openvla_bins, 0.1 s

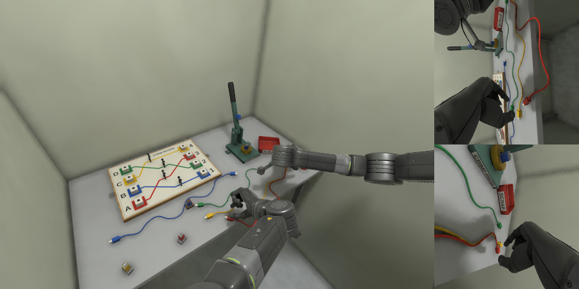R 333 87 874, 67 54 51, -8 -63 77, 12, tips 15 27 125, 15 65 126, 7 44 75, -10 40 66, -22 39 60. L 55 224 687, -68 50 54, -15 62 -77, 12, tips 15 -28 124, 15 -66 125, 6 -44 75, -10 -40 66, -22 -39 60. Base. Camera 674, 1 -78 -63

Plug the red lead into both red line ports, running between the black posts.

130 132 130 128 128 128 32 128 128 128 128 128 128 128 128 128 128 128 128 128 128 128 129 132 132 128 128 128 32 128 128 128 128 128 128 128 128 128 128 128 128 128 128 128 128 128 128
